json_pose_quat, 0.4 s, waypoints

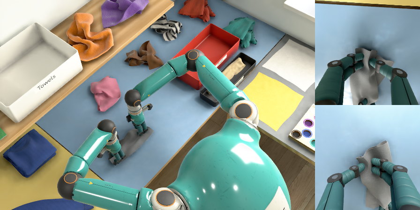R 502 -53 18, -3 1 -100, -97 23 3, 13, tips 0 -14 142, 12 16 145, -12 16 145. L 487 119 18, -1 -1 -100, 100 0 -1, 12, tips 0 13 142, 12 -16 144, -12 -16 144. Base. Camera -251 590 1614, 40 -41 -82, -75 -65 -4
{"right": {"position": [0.502, -0.053, 0.018], "rotation": [0.009, 0.621, -0.783, -0.011], "gripper": 0.013, "thumb": [0.000, -0.014, 0.142], "index": [0.012, 0.016, 0.145], "middle": [-0.012, 0.016, 0.145]}, "left": {"position": [0.487, 0.119, 0.018], "rotation": [0.002, -0.705, -0.709, 0.006], "gripper": 0.012, "thumb": [0.000, 0.013, 0.142], "index": [0.012, -0.016, 0.144], "middle": [-0.012, -0.016, 0.144]}, "base": [0.000, 0.000, 0.000]}

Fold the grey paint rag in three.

{"right": {"position": [0.502, -0.053, 0.015], "rotation": [0.012, 0.621, -0.783, -0.013], "gripper": 0.005, "thumb": [0.000, -0.011, 0.142], "index": [0.012, 0.012, 0.144], "middle": [-0.012, 0.011, 0.144]}, "left": {"position": [0.487, 0.119, 0.016], "rotation": [0.005, -0.705, -0.709, 0.010], "gripper": 0.006, "thumb": [0.000, 0.010, 0.142], "index": [0.012, -0.011, 0.144], "middle": [-0.012, -0.012, 0.144]}}
